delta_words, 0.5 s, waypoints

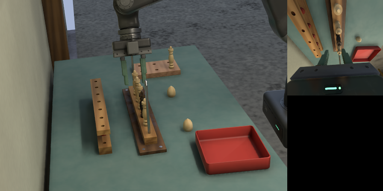R -62 576 1269, 5 93 -36, 99 1 15, 42. Base. Camera 736, -3 44 90, 100 6 0

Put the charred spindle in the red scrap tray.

R right 18 down 2 near 6 tipnear 3 tipright 1 B500500500
